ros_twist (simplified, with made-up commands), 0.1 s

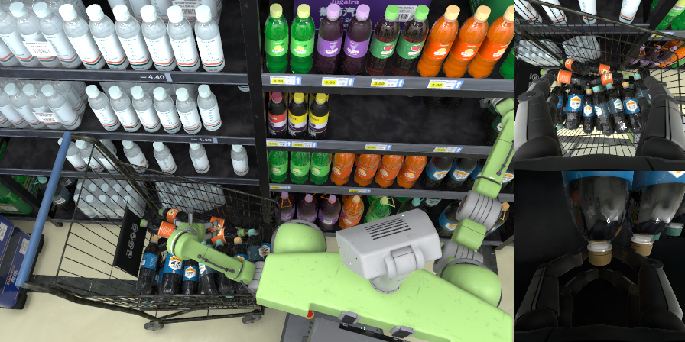R 881 -213 1276, 86 52 0, -52 86 1, 26, tips 18 -20 146, 18 22 146, -18 6 142, -18 -7 142. L 208 585 953, 53 16 -83, 20 -98 -6, 126, tips 18 74 147, 18 -74 147, -18 -74 147, -18 74 147. Base. Camera -257 151 2432, 44 17 -88, 27 -96 -5

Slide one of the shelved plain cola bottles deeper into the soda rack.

right_twist: {linear: {x: -0.024, y: -0.012, z: -0.002}, angular: {x: 0.00, y: 0.00, z: 0.00}}
right_gripper: {position: 0.027}
right_thumb: {thumb_x: -0.002, thumb_y: -0.010, thumb_z: -0.009}
right_index: {index_x: 0.000, index_y: 0.022, index_z: -0.003}
right_middle: {middle_x: 0.000, middle_y: 0.017, middle_z: -0.001}
right_ring: {ring_x: 0.000, ring_y: -0.017, ring_z: -0.001}
left_twist: {linear: {x: 0.000, y: 0.000, z: 0.000}, angular: {x: 0.00, y: 0.00, z: 0.00}}
left_gripper: {position: 0.126}
left_thumb: {thumb_x: 0.000, thumb_y: 0.000, thumb_z: 0.000}
left_index: {index_x: 0.000, index_y: 0.000, index_z: 0.000}
left_middle: {middle_x: 0.000, middle_y: 0.000, middle_z: 0.000}
left_ring: {ring_x: 0.000, ring_y: 0.000, ring_z: 0.000}
cmd_vel: {linear: {x: 0.000, y: 0.000}, angular: {z: 0.00}}
